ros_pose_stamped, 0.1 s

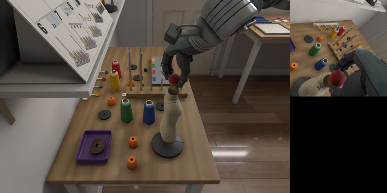R 465 -296 302, -1 1 -100, 62 -78 -1, 32, tips 15 24 124, 24 70 125, 6 71 125, -10 43 56, -22 41 51. Base. Camera 475 139 591, 13 -76 -63, -99 -16 -1
pose: {position: {x: 0.4648, y: -0.2955, z: 0.3024}, orientation: {x: -0.944, y: -0.329, z: 0.005, w: 0.005}}
gripper: {position: 0.0316}
thumb: {thumb_x: 0.0151, thumb_y: 0.0241, thumb_z: 0.1239}
index: {index_x: 0.0242, index_y: 0.0704, index_z: 0.1252}
middle: {middle_x: 0.0063, middle_y: 0.0709, middle_z: 0.1252}
ring: {ring_x: -0.0099, ring_y: 0.0427, ring_z: 0.0555}
little: {little_x: -0.0217, little_y: 0.0414, little_z: 0.0507}
base: {forward: 0.0000, left: 0.0000, turn_left: 0.000}

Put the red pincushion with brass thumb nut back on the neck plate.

pose: {position: {x: 0.4650, y: -0.2963, z: 0.3013}, orientation: {x: -0.944, y: -0.329, z: 0.005, w: 0.005}}
gripper: {position: 0.0165}
thumb: {thumb_x: 0.0160, thumb_y: 0.0323, thumb_z: 0.1228}
index: {index_x: 0.0233, index_y: 0.0671, index_z: 0.1249}
middle: {middle_x: 0.0062, middle_y: 0.0662, middle_z: 0.1239}
ring: {ring_x: -0.0100, ring_y: 0.0429, ring_z: 0.0551}
little: {little_x: -0.0213, little_y: 0.0414, little_z: 0.0507}
base: {forward: -0.0001, left: -0.0001, turn_left: 0.000}
